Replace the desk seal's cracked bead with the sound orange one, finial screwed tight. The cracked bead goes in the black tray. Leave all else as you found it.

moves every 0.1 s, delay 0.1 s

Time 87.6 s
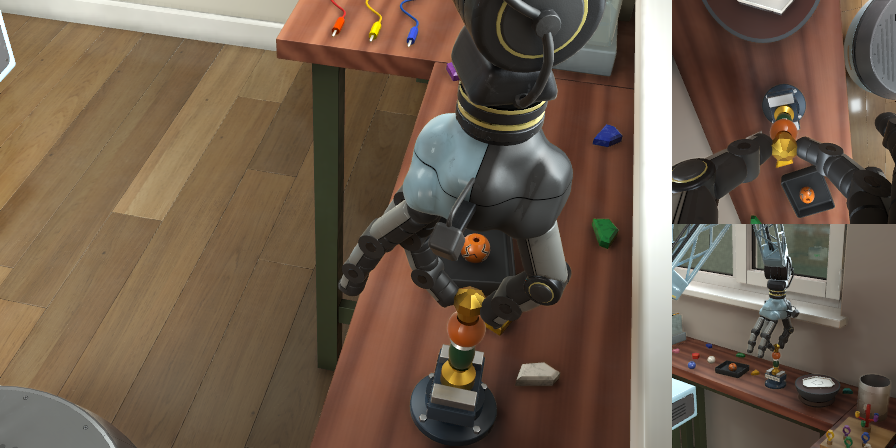C543 R528632372500600500417500556019t500478675i530594676m500520677r470595676e439488363

R500501499500550500500
R500501499500550500500
R500501500500550501500
R500501500500550501500
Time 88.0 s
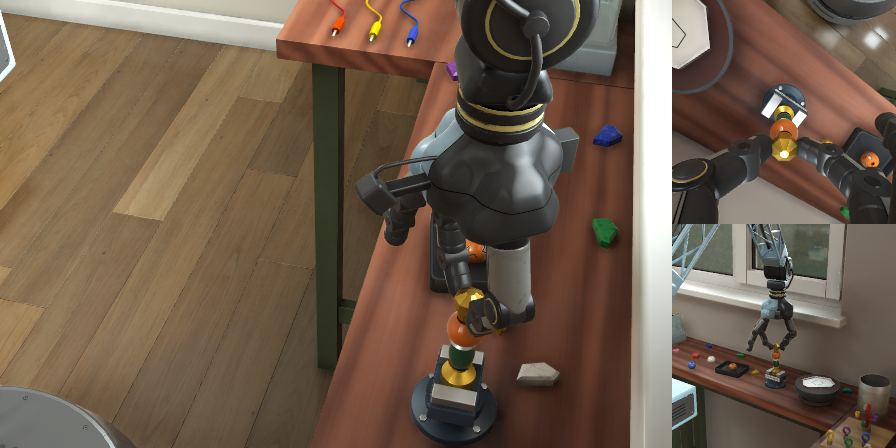C543 R528632372500600500488500599019t500478675i530594676m500520677r470595676e441485375

R500501500499550500500
R500501500499549500500
R500501500500547500500
R500499500500531500500
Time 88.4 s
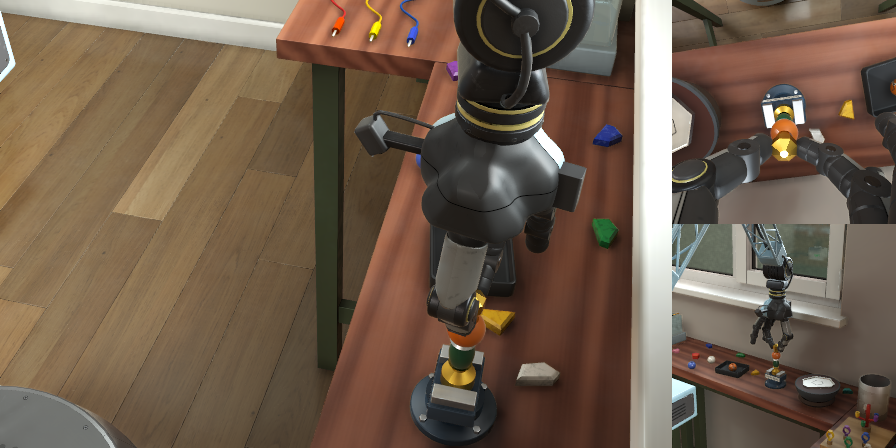C543 R528632372500600500551500586019t500478675i530594676m500520677r470595676e443484382

R500497500
R500497500500502500500
hold
hold
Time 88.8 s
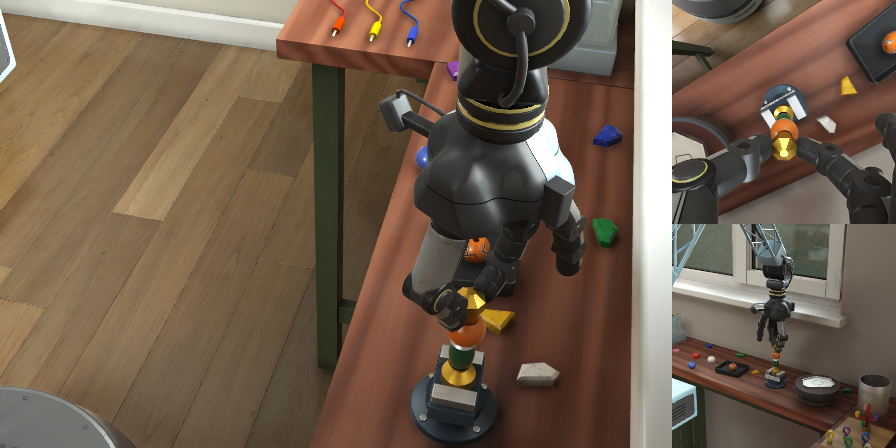C543 R528631372500600500573500568019t500478676i530594676m500520678r470595676e443484385

R500499500500499500500t500505498m500492497
R500500500t500501500m500499500
R500500500500498500500t500499500m500501500
R500500500500495500500
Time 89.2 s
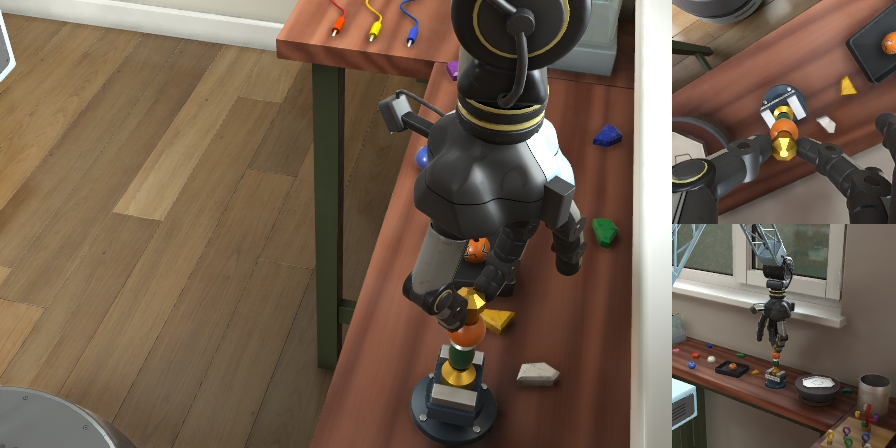C543 R528632372500600500572500569020t500477676i530594676m500520678r470595676e443484385

R500500500500479500500t500499500m500501500
R500500500500462500500t500499500m500501500
R500500499500454500500t500496500m500504500
R500500499500452500500t500496500
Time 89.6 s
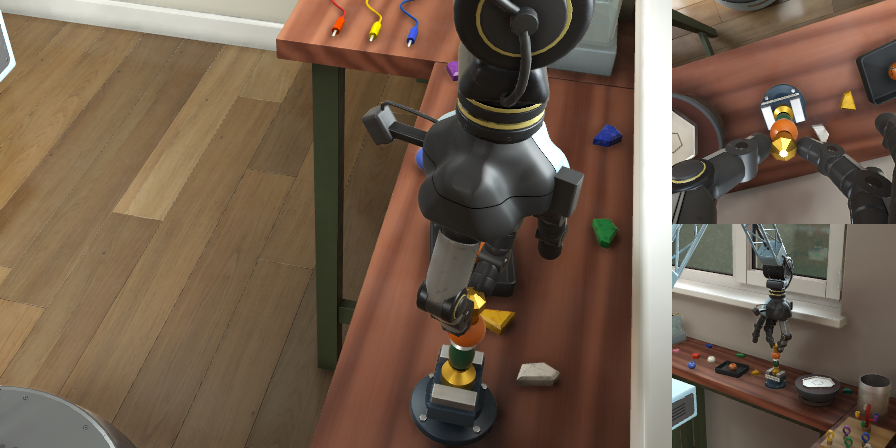C543 R528631372500600500547500588023t500475676i530594676m500522678r470595676e442484381

R500500499500453500500t500496499m500503499
R499500499500453500500t500498500i500511494m500502500r500511494
R500500500500453500500i500517491r500519490e497503484
R500500500500453500500i500517491r500523486
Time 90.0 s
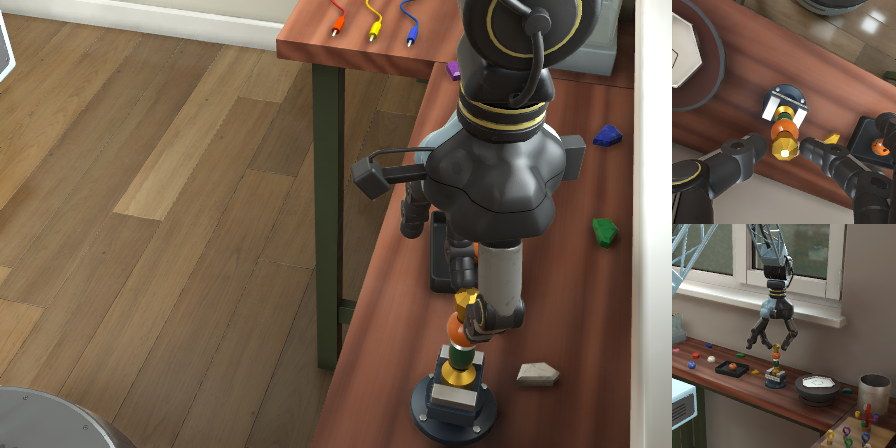C543 R528631372500600500477500597031t500471676i530596676m500526677r470596676e441486372

R500500500500453500500i500516490r500516489
R499500499500453500500i500514490r500511491
R500500500500453500500i500511491r500508493
R500500500501453500500i500507494r500509492
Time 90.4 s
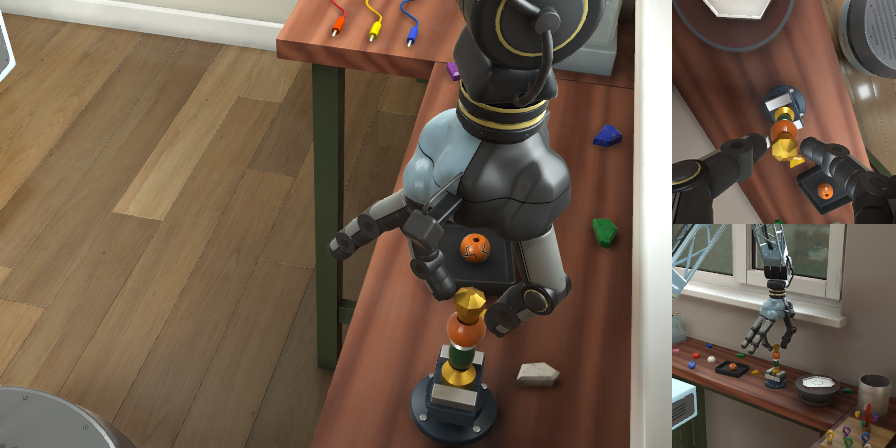C543 R528631372500600499413500550032t500471676i530619662m500526678r470617663e439488362

R500500500501455500500t500501500i500503497m500499500
R500500499500470500500t500505500m500496500
R500500500500488500500m500495500e498505490
Rt500505500
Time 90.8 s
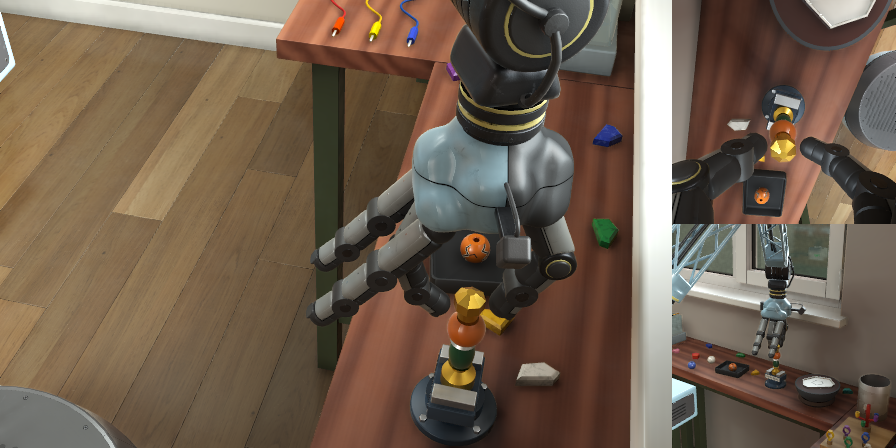C543 R528631372500600500400500498028t500473676i530621660m500524678r470620661e438491355

R499500500500502500500t500505500m500495500
R500500500500517500500t500503499m500497499
R500500500500536500500t500506498i500501499m500492497r500501499
R500500500500546500500t500509496i500496503m500486494r500497502
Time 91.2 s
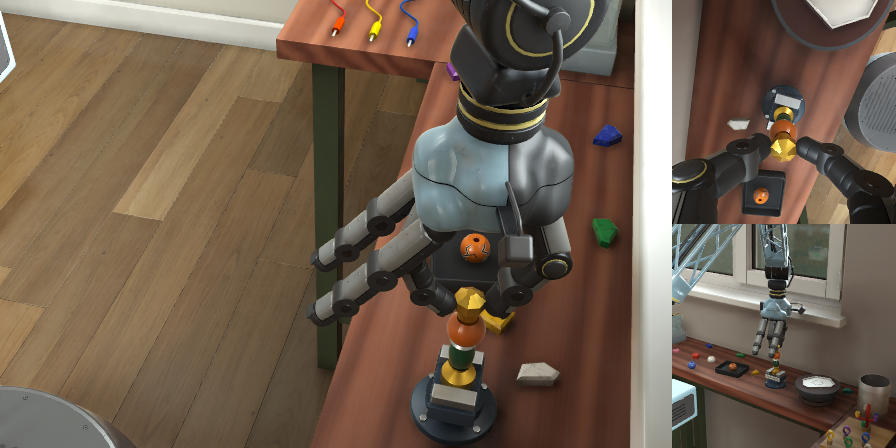C543 R528632372500600500401500515021t500476676i530621660m500521678r470621661e438490358

R500500501500548500500t500510496i500493506m500485494r500493505
R500500500500548500500t500510497i500492506m500484495r500493505
R500499500500548500500i500495504m500485495r500496503
R500499501499547500500i500496503r500499501
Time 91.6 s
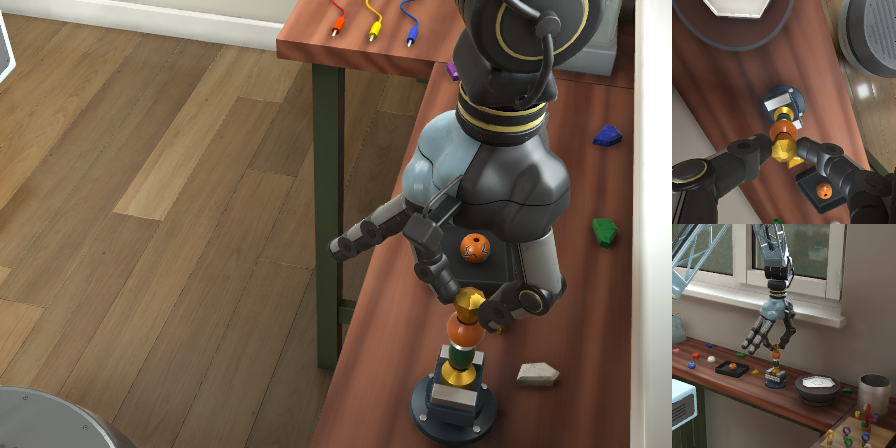C543 R528632372500600500430500571019t500478675i530614666m500520677r470610669e439488365

R501500500499547500500i500495503
R501500500500548500500i500497502r500501499
R501500500500548500500
R501500500500548500500i500497502
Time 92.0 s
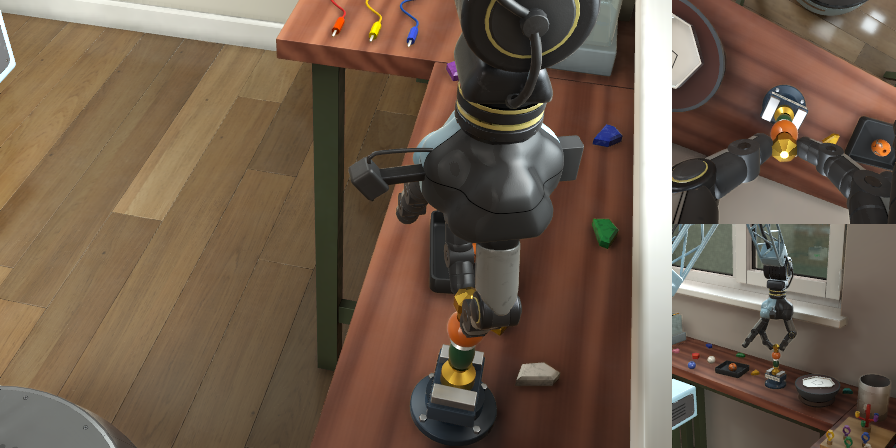C543 R528632372500600500504500600019t500478676i530608670m500520678r470608670e441485376

R501500500500547500500i500497502r500497502
R501500500500547500500i500498501r500496502
R501500500500535500500t500504499i500501499m500493498r500498501
R501500499499515500500t500499500m500500501r500502499
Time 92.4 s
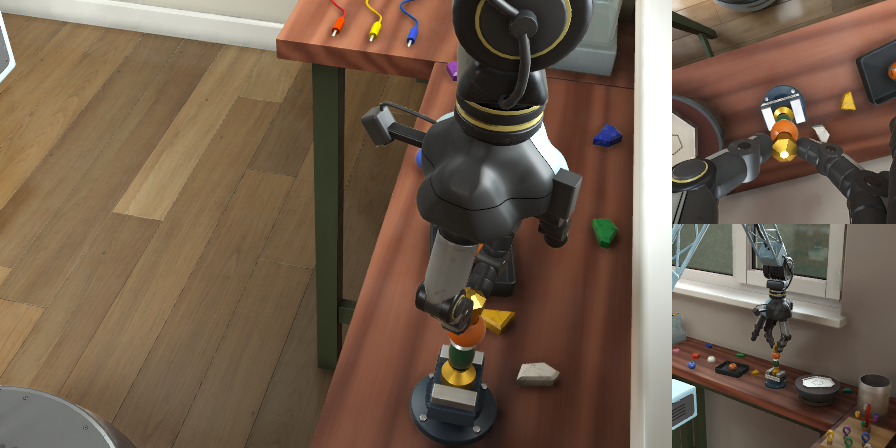C543 R528632372500600501563500578019t500478676i530605672m500520678r470606671e442484382

Ri500502499m500501500
R501500499500497500500
R500501499500484500500t500500499m500501499
R500501499500466500500t500499500m500502500
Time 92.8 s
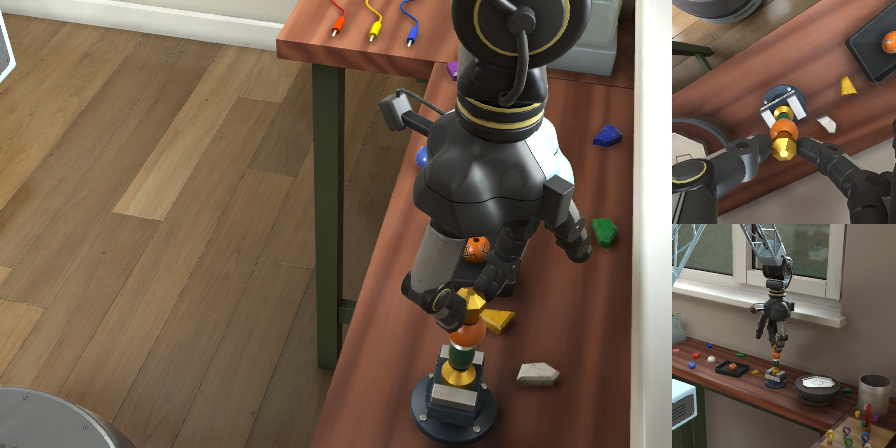C543 R528631372500600500570500571023t500476676i530608670m500522678r470608670e443484383

R500500499500456500500t500496500m500505500r500500499
R500500499500453500500t500496500m500504500
R499500500500452500500
R500500500500452500500i500506495r500508494
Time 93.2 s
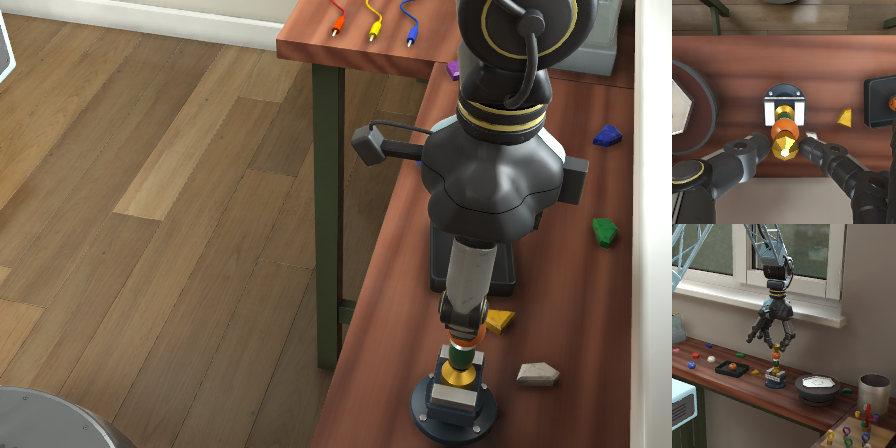C543 R528632372500600500521500598029t500473676i530607671m500525678r470605672e442485376

R500500500500453500500t500499500i500508494r500511493
R500500500500453500500i500509493r500519486
R500500500500453500500i500512490
R500500500500453500500i500510492r500510492
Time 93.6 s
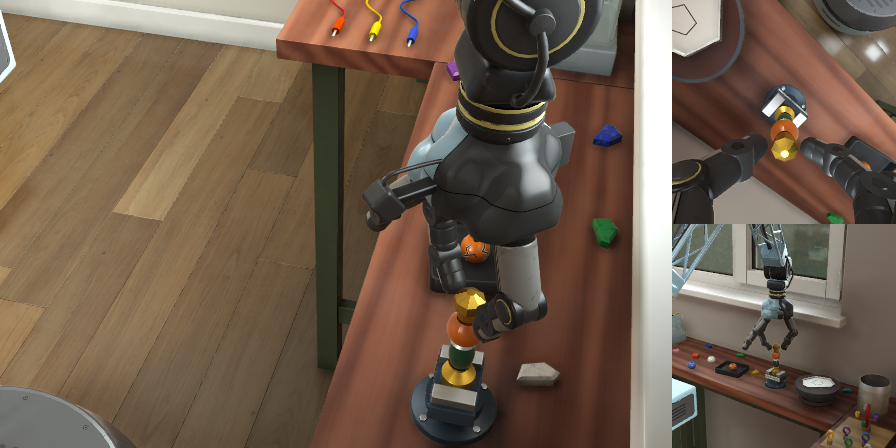C543 R528632372500600500442500582031t500472676i530615665m500526678r470614666e439487365

R500500500500453500500r500505496
R500500500501453500500i500504497r500505496
R499500500501453500500
R500500499500462500500t500503500m500498500r500504496
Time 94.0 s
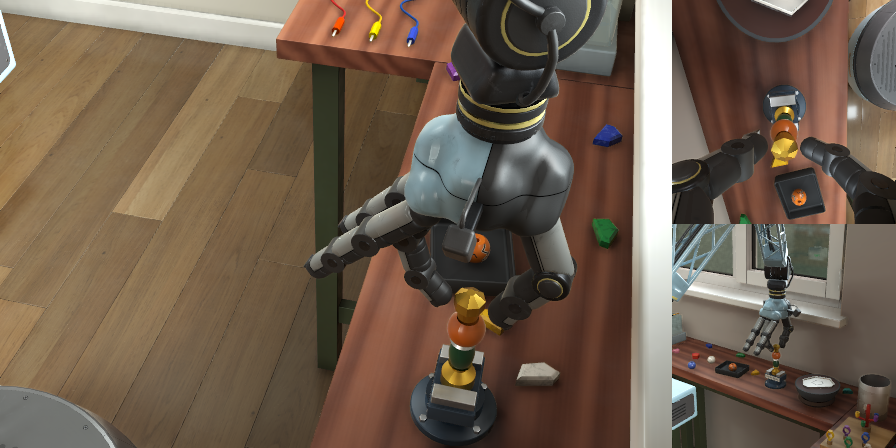C543 R528632372500600500403500523031t500472676i530624657m500526678r470622660e438491355

R500500500500481500500t500505500m500496500
Re500502494
Rt500505500m500496500
R500500499500510500500t500504500m500496500
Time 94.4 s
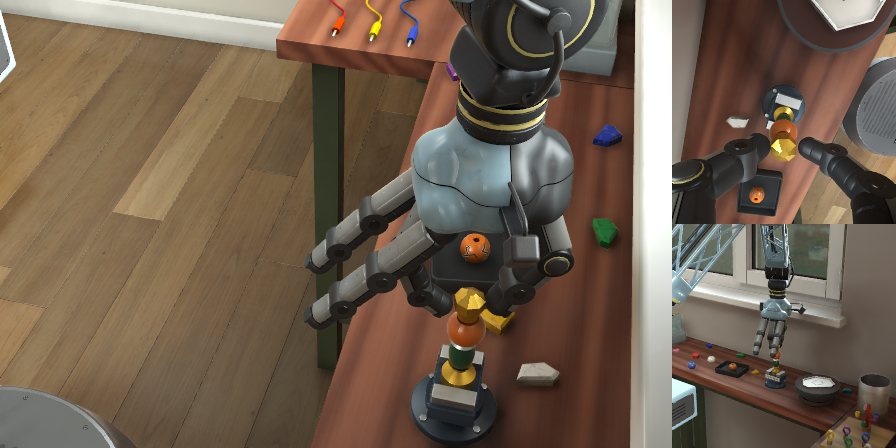C543 R528632372500600500400500497025t500475676i530625657m500524678r470624657e437492352

R500500500500528500500t500499500m500496500
R500500500500543500500t500503499m500496499r500499501
R500500500500548500500t500507497i500496503m500490496r500494505
R500500500500548500500t500511496i500492507m500485494r500493506
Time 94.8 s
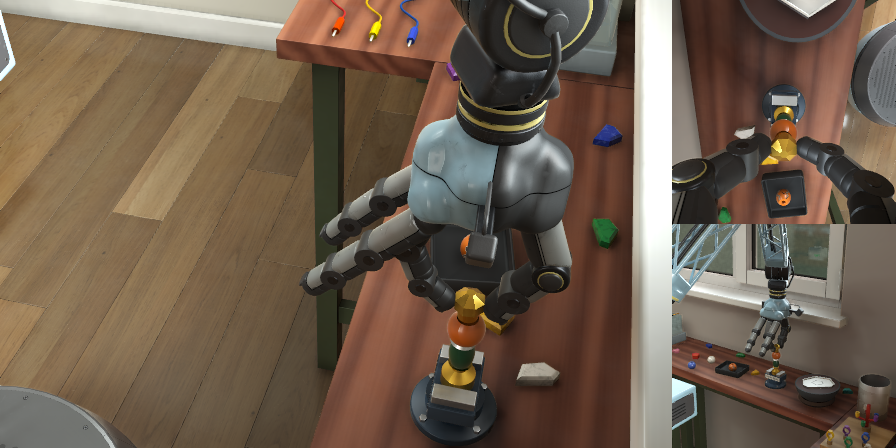C543 R528632372500600500406500534022t500476676i530625657m500521678r470624657e438490357

R500500500500548500500i500492507r500492506
R500499500499548500500t500510497i500492506m500485495r500492506
R500499500499547500500i500492506r500492506
R500499500500547500500i500492505r500492505
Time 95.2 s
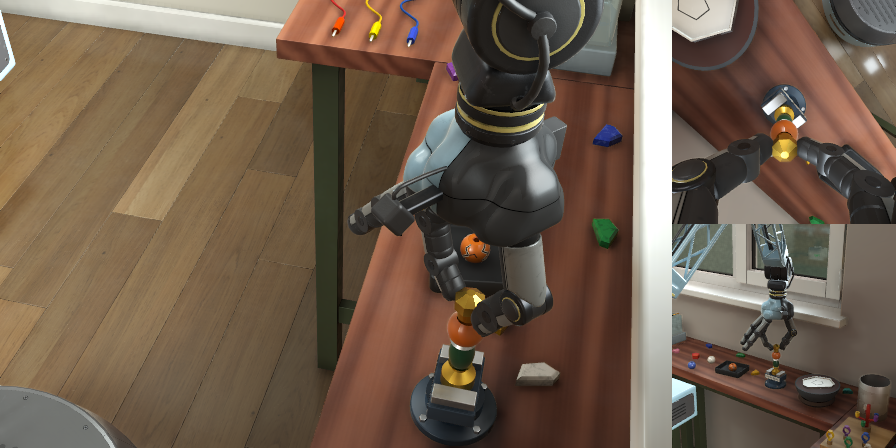C543 R528632372500600500453500588019t500478675i530616664m500521677r470616664e440487367

R501499500500548500500i500492505r500492505
R501500500500548500500i500492505r500492505
R501500500500547500500i500492505m500484494r500492505
R501500500500547500500i500493504r500492505
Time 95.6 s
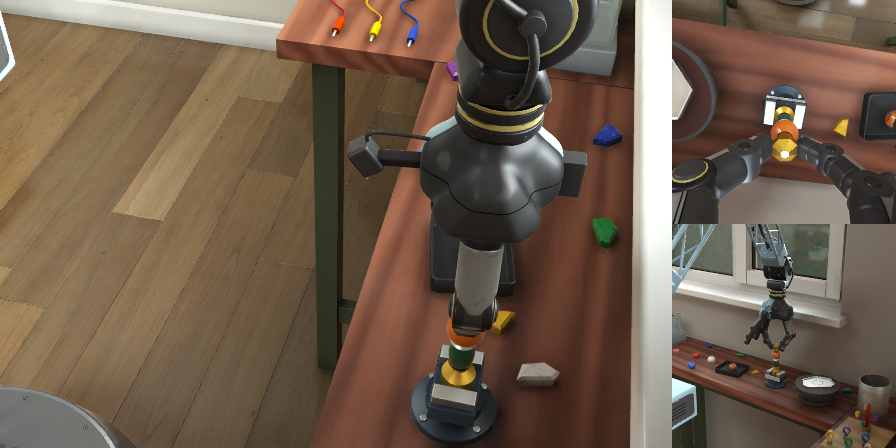C543 R528632372500600500524500597019t500478675i530607670m500521678r470607670e442485376

R501500500500542500500t500506498i500497501m500490497r500496502
R501500500500523500500t500501499i500503498m500498499r500503498
Rt500499500i500505497m500501500r500506497
Rr500505497
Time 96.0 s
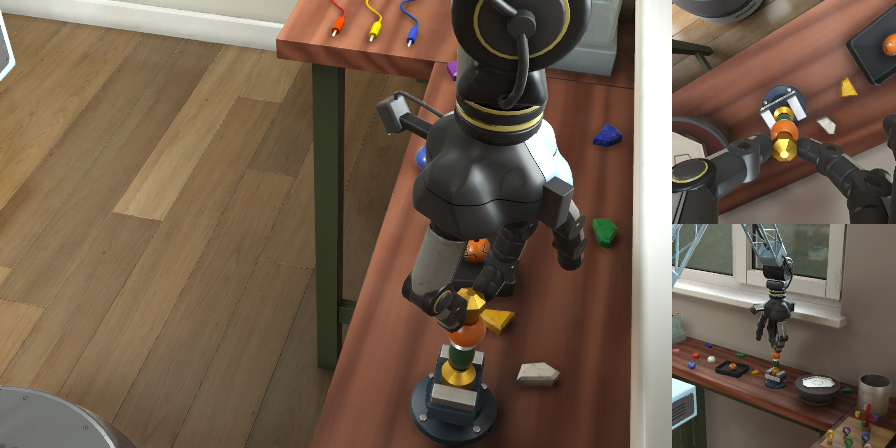C543 R528632372500600500573500568021t500477676i530603673m500521678r470602673e443484382

Rm500501500
Rt500499500m500501500
Rt500496500m500504500
R500500500t500495500
hold
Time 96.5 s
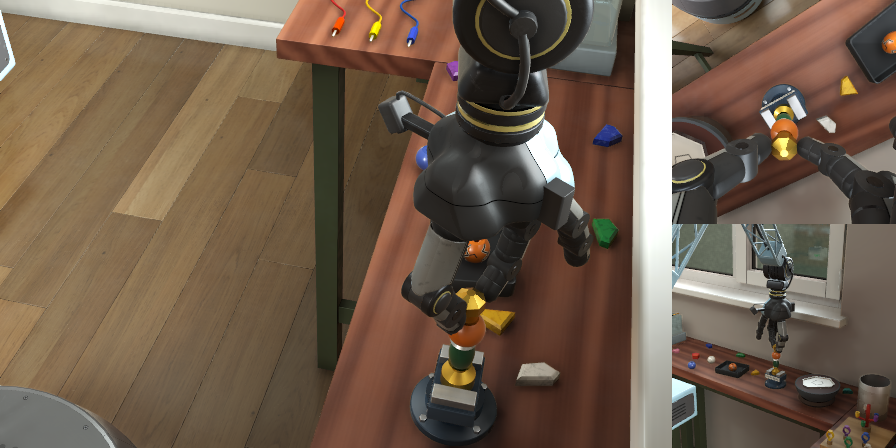C543 R528632372500600500572500569026t500475676i530605671m500524678r470605671e443484382

Ri500510494r500509494
Ri500514490r500513491
R500500500500498500500i500514490r500513491
R500500500500484500500i500506495r500510493
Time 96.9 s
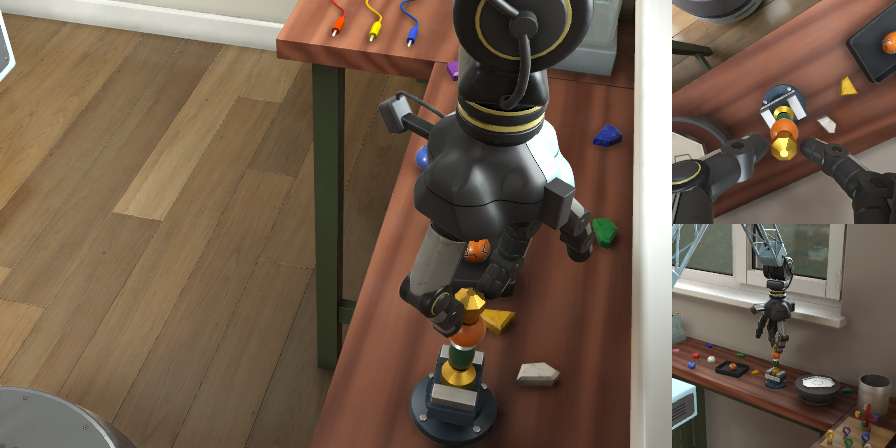C543 R528632372500600500572500569031t500471676i530614666m500526678r470612667e443484382

R500500500500465500500i500505496r500507495
R499500499500454500500i500505495r500505496
R499499499500452500500i500505495r500503497
R500499500500453500500
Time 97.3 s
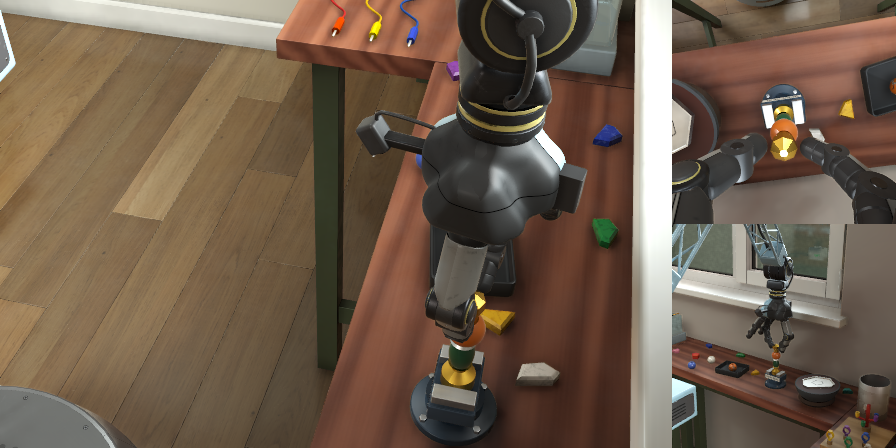C543 R528632372500600500535500594031t500471676i530621660m500526678r470623659e442485377

R500500500500453500500i500505496
R500501500500452500500
R500500499500452500500
R500500499500452500500i500504496
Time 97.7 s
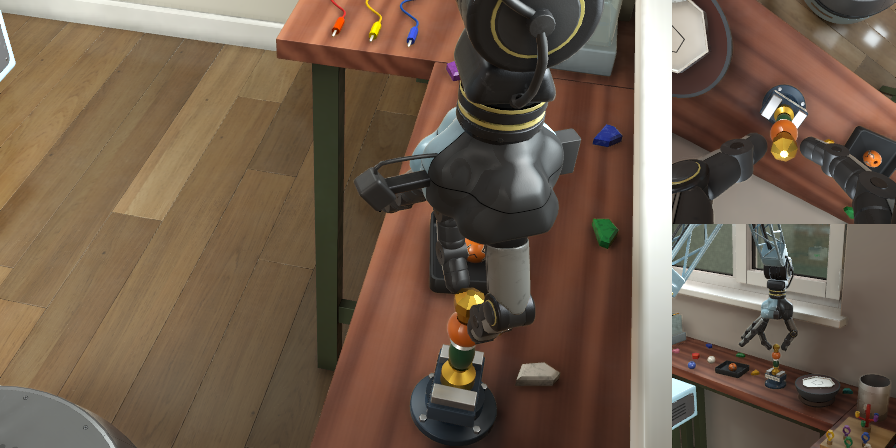C543 R528632372500600500464500593031t500471676i530621660m500526678r470624657e440487368

R500500500500453500500
R500500500500453500500
R500500500501452500500i500504496
R500500500501452500500i500503497
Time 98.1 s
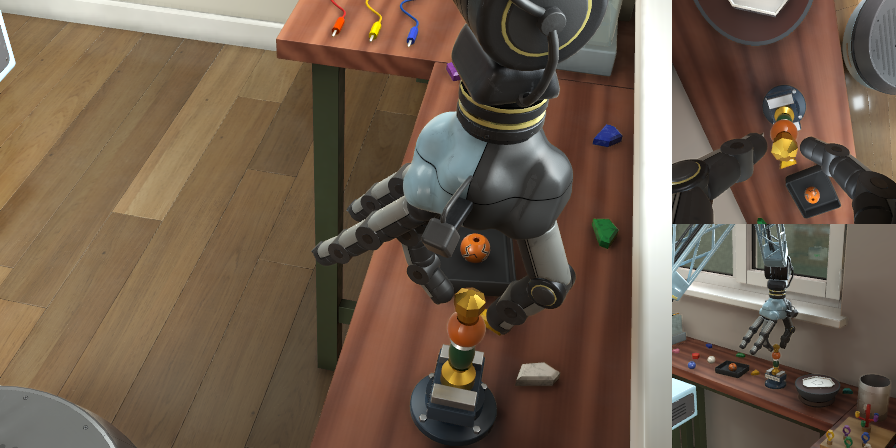C543 R528632372500600499411500545031t500471676i530622660m500526678r470624657e439490359

R500500500500464500500t500503500m500497500
R500500500500483500500t500505500m500495500
R500500500e498504493
Rt500505500m500495500
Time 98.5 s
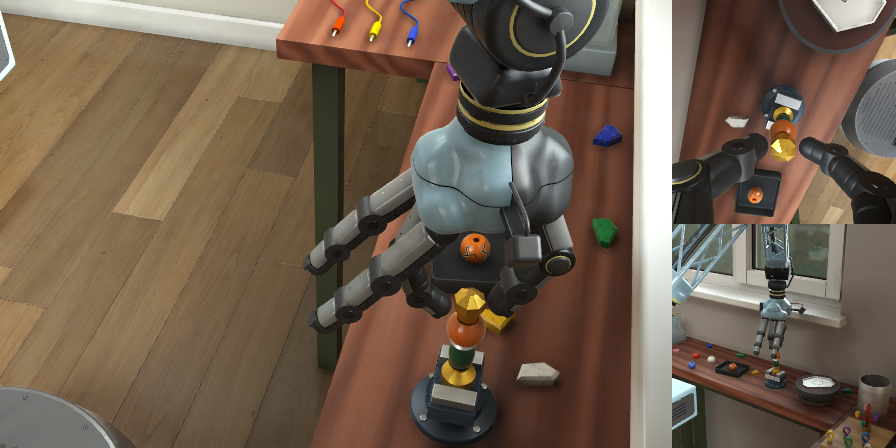C543 R528632372500600500400500494028t500473676i530621660m500524678r470624657e437493351

R500500500500512500500t500502500m500499500
R500500501500531500500t500503499i500503497m500495498r500499501
R500500500500544500500t500507498i500499500m500489496r500495504
R500500500500548500500t500510496i500495504m500484494r500493506
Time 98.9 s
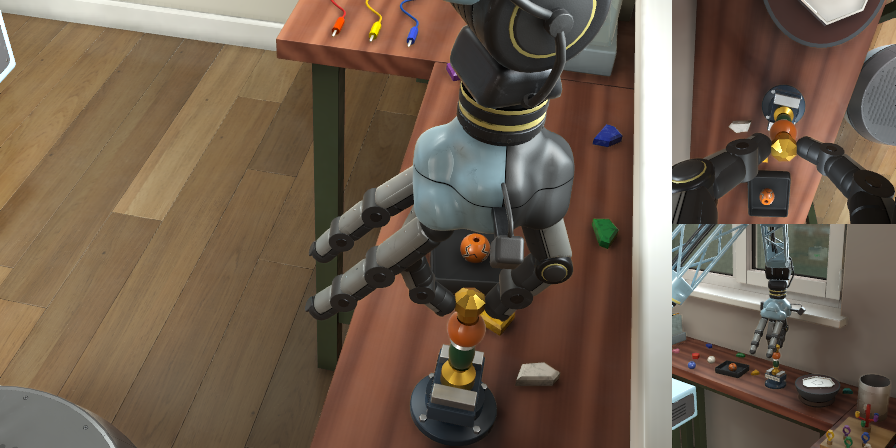C543 R528632372500600500403500525021t500476676i530620661m500521678r470624657e438491355

R500500500500549500500i500493505r500492506
R500500500500549500500t500509497i500495504m500484495r500492506
R500499500499548500500i500496502r500492506
R501499500499548500500i500499501r500492505
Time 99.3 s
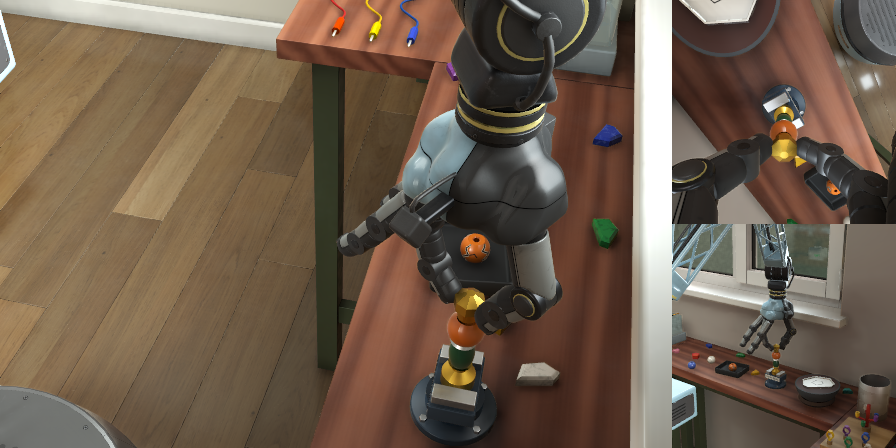C543 R528632372500600501438499579019t500478675i530610669m500520677r470616663e439488362

R501500500500548500500m500484494r500492505
R501500500500548500500t500509497i500496503r500492505
R501500500500548500500i500498501r500492504
R501500500500548500500r500492504
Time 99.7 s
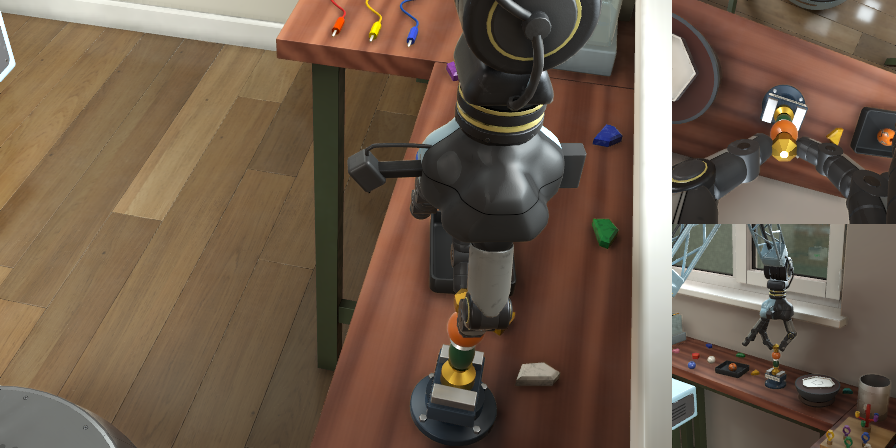C543 R528632372500600500516500599019t500478675i530607671m500520678r470606670e441485374

R501500500500548500500r500493504
R501500499499541500500t500506498i500503498m500491497r500498501
R501500499499521500500t500501500i500503498m500498500r500503499
Rt500499500m500501500r500505497
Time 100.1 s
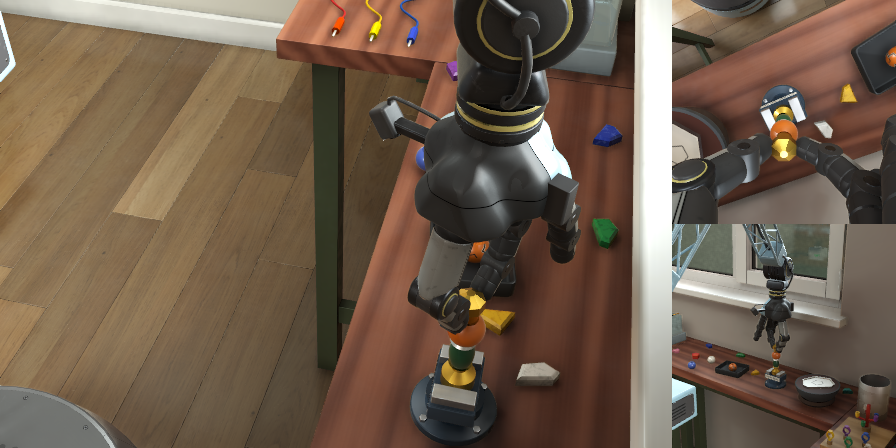C543 R528632372500600500572500570019t500477676i530603673m500520678r470599674e442484381

R500500499500498500500r500504498
R500500500500490500500t500499500i500503498m500501500
R500500500500472500500
R500500499500458500500t500496500i500503498m500504500
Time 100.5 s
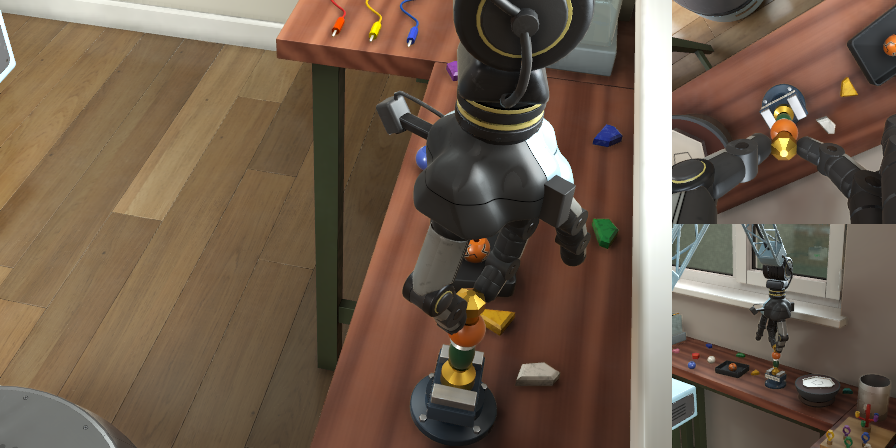C543 R528632372500600500569500573023t500476676i530603673m500522678r470603671e442484380

R500500499500453500500
R500500500500452500500t500496499
R499500500500453500500t500498500i500508495r500505497
R500501499500453500500i500515490m500501500r500512493
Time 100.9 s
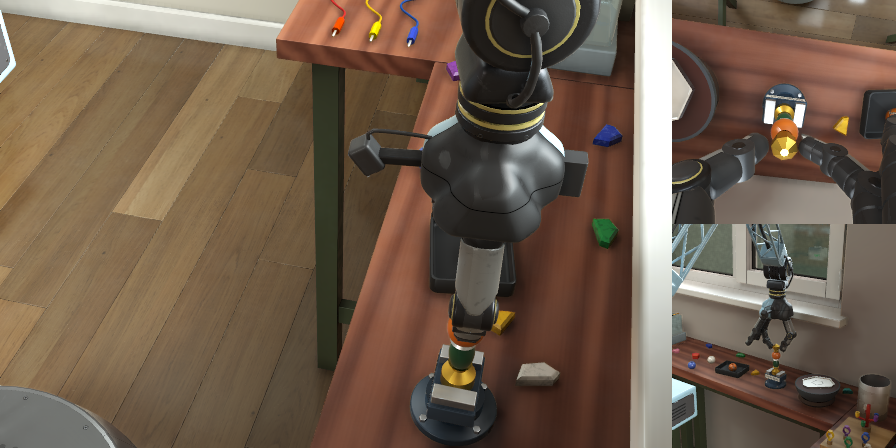C543 R528632372500600500508500600029t500472676i530603674m500525678r470604671e441486372

R500501500500453500500i500512492r500516490
R500500500500453500500i500514489r500514490
R499500500500453500500r500509493
R500500500500453500500i500509492r500505495
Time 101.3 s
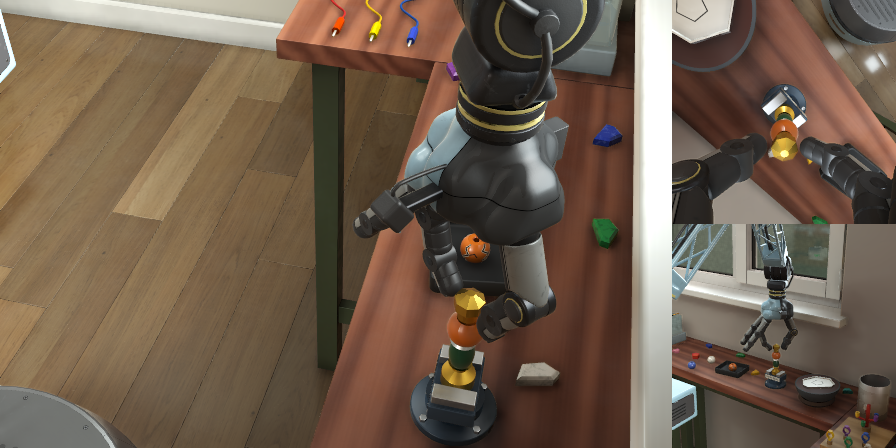C543 R528632372500600500433500574031t500471676i530617664m500526678r470620661e439489361

R500500500500453500500
R500500500500453500500r500502498
R500500500500458500500t500502500i500502498m500498500
R500500500500475500500t500505500i500501499m500495500
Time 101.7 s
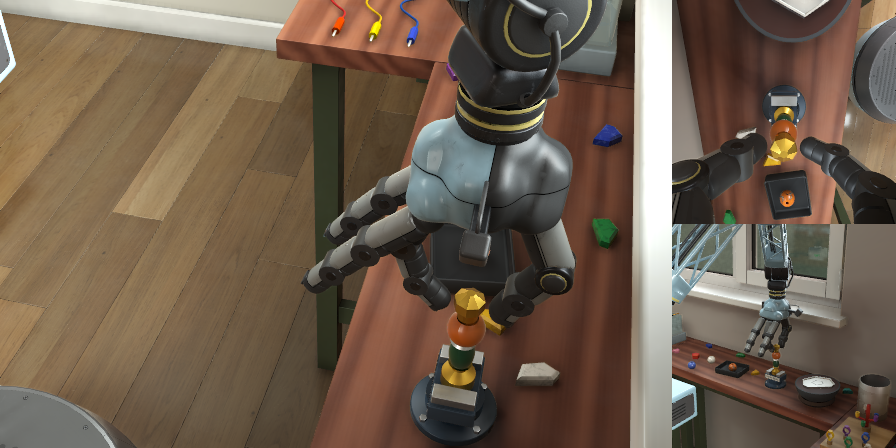C543 R528632372500600500402500520031t500471676i530624658m500526678r470623658e438492353

R500500500500492500500
Rt500505500m500495500
R500500500500505500500t500505500m500496500
R500500500500522500500t500503499i500499501m500495498r500499501
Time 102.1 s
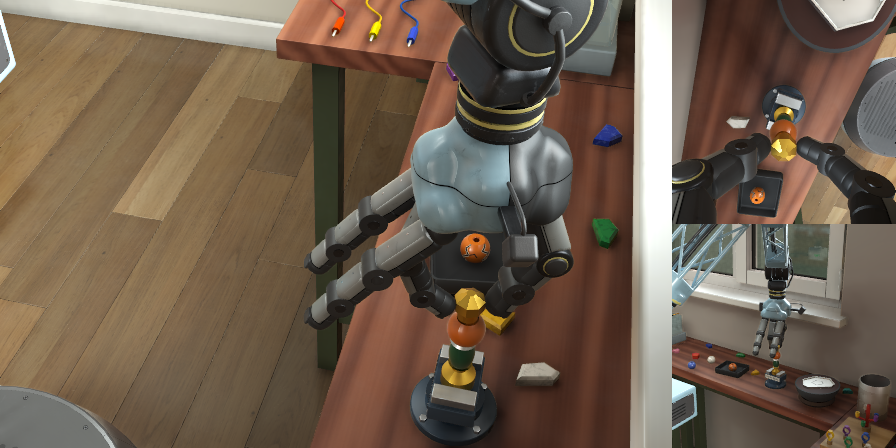C543 R528632372500600500400500497023t500476676i530624657m500522678r470625657e437493350

R500500500500540500500t500506498i500494505m500489496r500494505
R500500500500547500500t500509496i500493506m500483493r500493506
R500500500500548500500i500492506m500484494r500492506
R500499500500548500500t500510497i500492506m500484494r500492506
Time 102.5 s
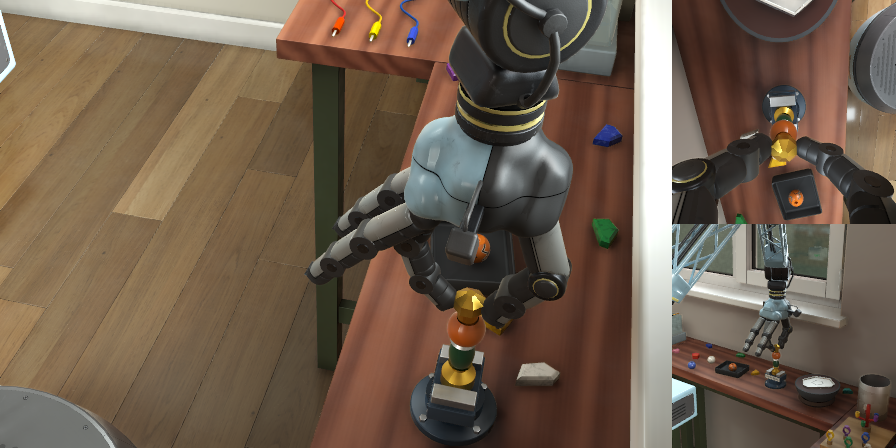C543 R528632372500600500411500546020t500477676i530620660m500520678r470620660e438490357

R500499500500548500500i500492506m500483494r500492506
R501499500500548500500i500492505r500492505
R501499500500547500500i500492505r500492505
R501499500500547500500i500492505r500492505
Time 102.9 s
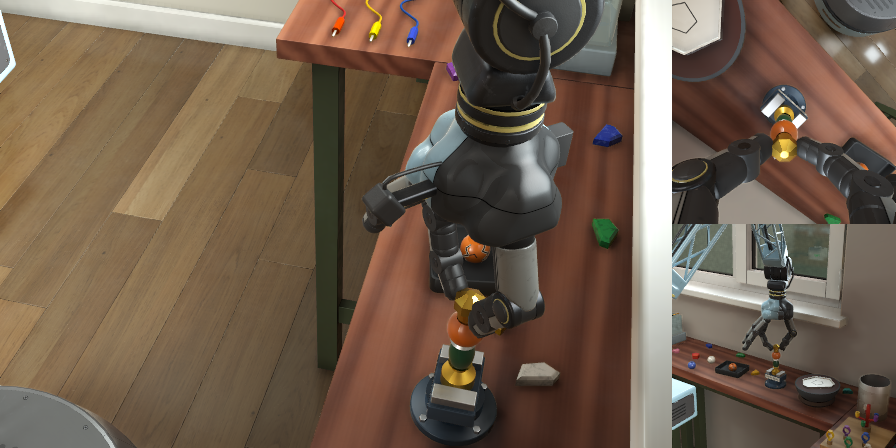C543 R528632372500600500465500594019t500478675i530611667m500520678r470611667e440487366

R501499500500548500500i500492505r500492505
R501500500500548500500i500492505r500492505
R501500500499548500500i500491504r500491504
R501500500499545500500t500507497i500495502m500487495r500495502
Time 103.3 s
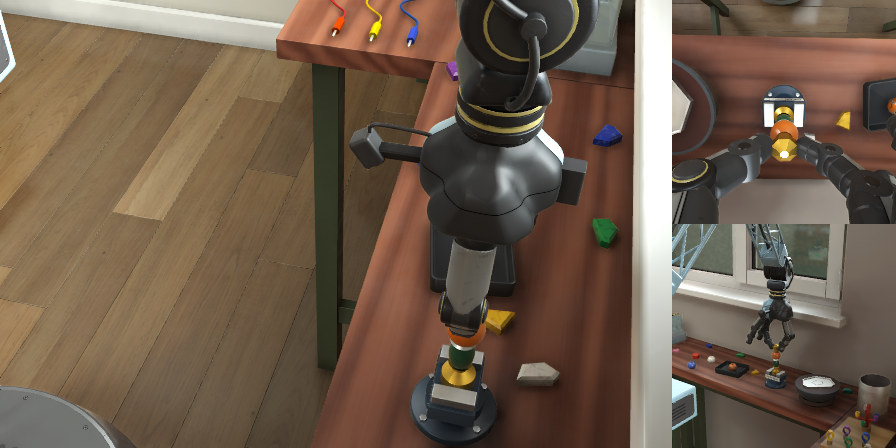C543 R528632372500600501536500593019t500478676i530602673m500520678r470602673e441485375

R501500500500529500500t500503499i500501499m500495498r500501499
Rt500500499i500506497m500501500r500506497
R500500499500500500500t500500499
R500500500500495500500t500499500m500501500
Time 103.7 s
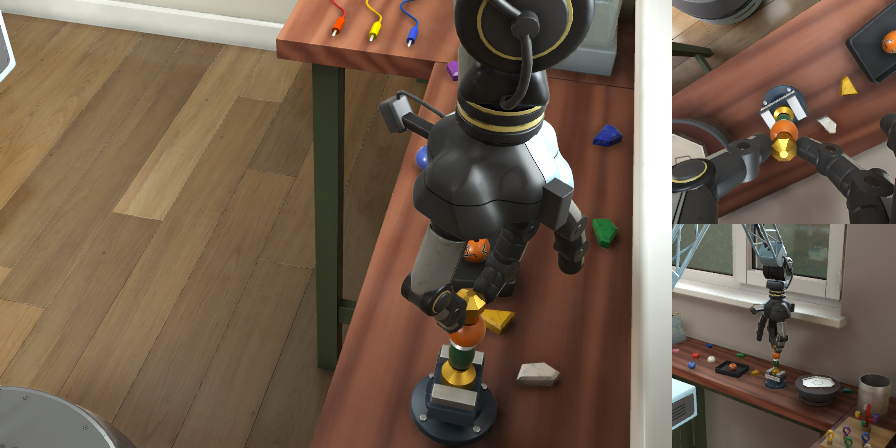C543 R528632372500600500573500568021t500477676i530600673m500521678r470600673e443484381

R500500500500479500500m500501500
R500500499500462500500t500498500m500503500
R500500499500454500500t500495500i500507496m500504500r500507496
R500500500500452500500t500495500i500513492m500504500r500513492
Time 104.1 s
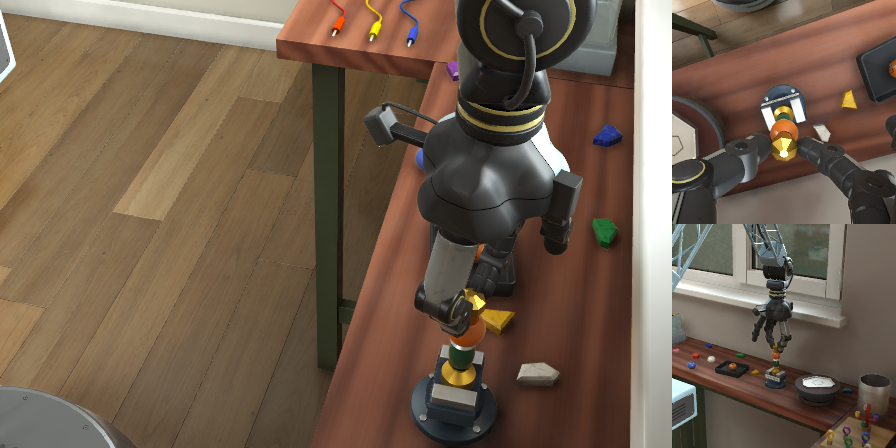C543 R528632372500600500549500587024t500475676i530602672m500523678r470602672e442485377

R500500500500452500500i500514491r500517489
R500500500500453500500t500499500i500513491r500513491
R500500499500453500500i500511492r500510492
R500500499500453500500i500508494r500506495
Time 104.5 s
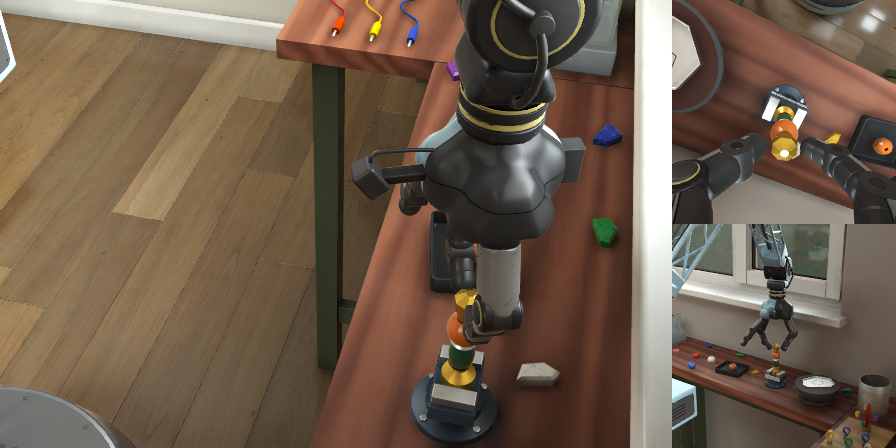C543 R528632372500600500479500598032t500471676i530616664m500527678r470618663e440487368

R500500500500453500500
R500500500500453500500r500502498
R499500500500453500500r500501499
R499500500501453500500i500501499
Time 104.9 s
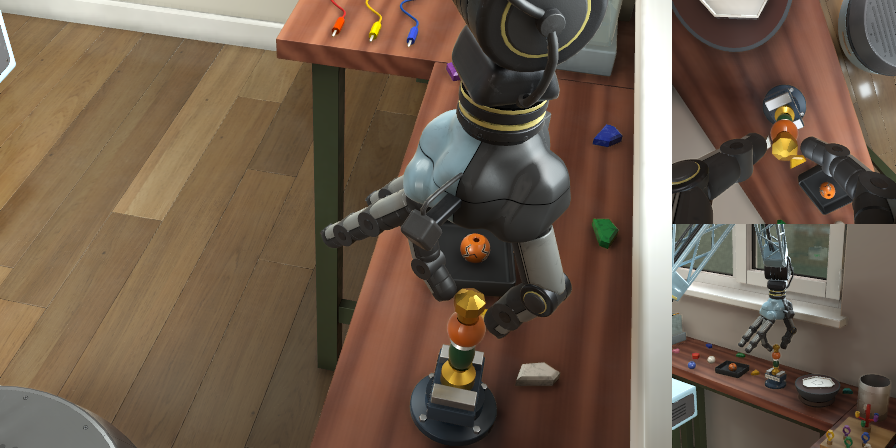C543 R528632372500600499414500552032t500471676i530624658m500527678r470624658e438491357

R500500500501454500500m500499500
R500500499500468500500t500504500m500496500
R500500500500487500500t500505500i500501499m500495500
R500500501500497500500m500495500
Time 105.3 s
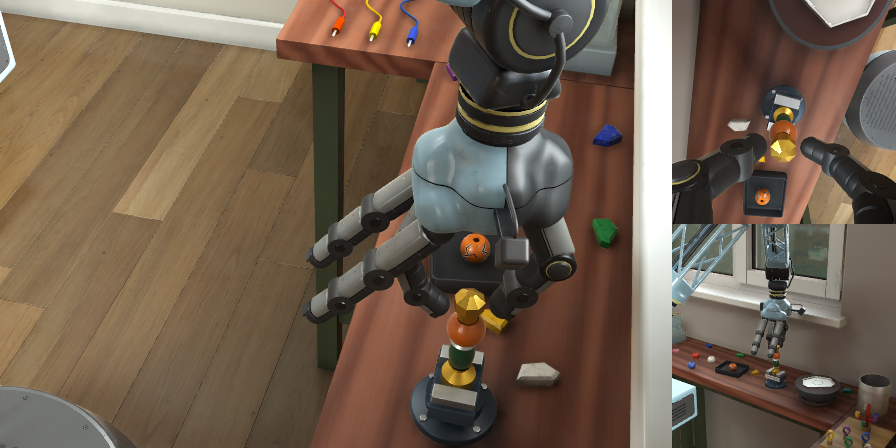C543 R528632372500600500400500498029t500472676i530624658m500525678r470625657e437494350

Rt500505500m500495500
Rt500502500m500499500
Rt500503499i500500499m500494498r500498502
R500500500500501500500t500507498i500497503m500488496r500493506
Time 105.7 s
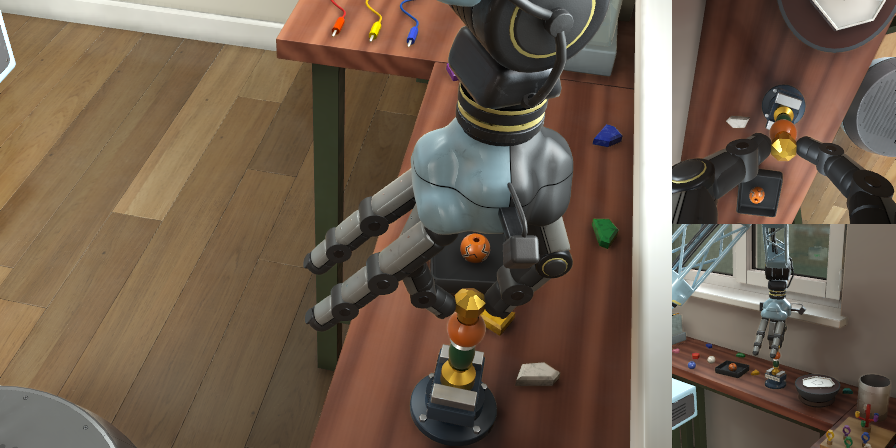C543 R528632372500600500400500497022t500476676i530623658m500521678r470625657e437494350

R500500500500515500500t500510496i500493506m500484493
R500500500500533500500i500492506m500485494r500492506
R500500500500544500500t500510496i500491507m500484494r500492506
R500499500500548500500t500510497i500493505r500492506
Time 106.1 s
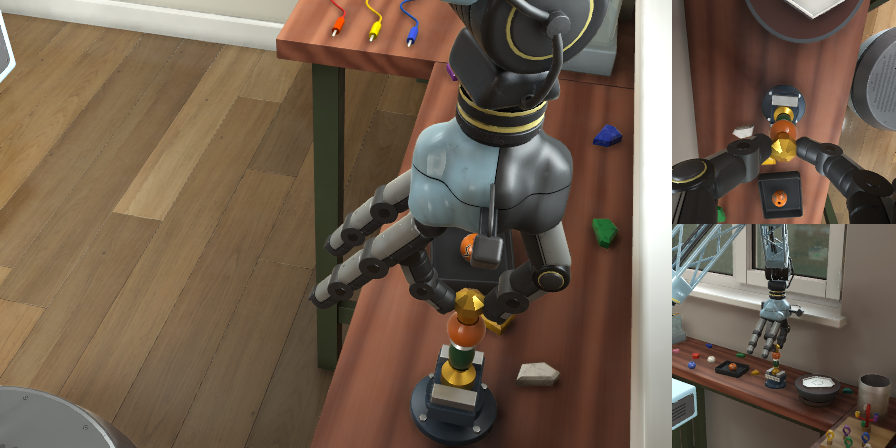C543 R528632372500600500404500530019t500478675i530615665m500520677r470617663e438492353

R500499500500549500500i500493505r500492505
R500499500500549500500i500496503r500492505
R500499500500548500500i500496502r500492505
R501500500499548500500i500499501r500492505
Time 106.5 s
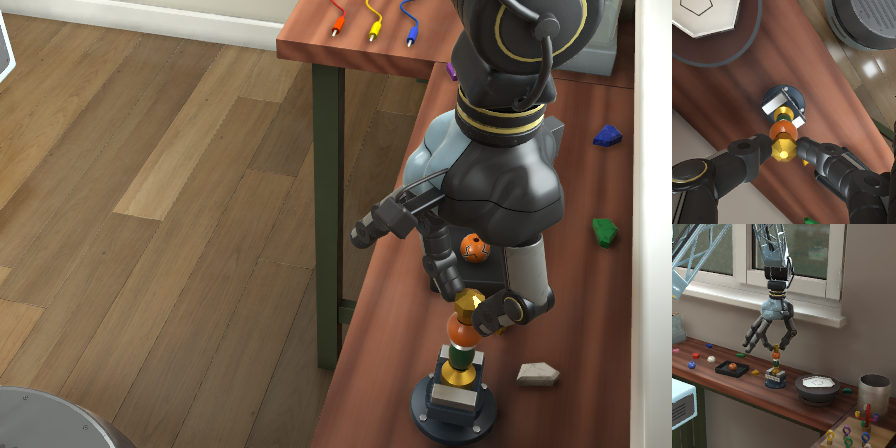C543 R528632372500600501450500587019t500478675i530609670m500520678r470607670e439488363

R501500500499549500500r500492505
R501499500500549500500
R500500500500548500500
R501500500500548500500
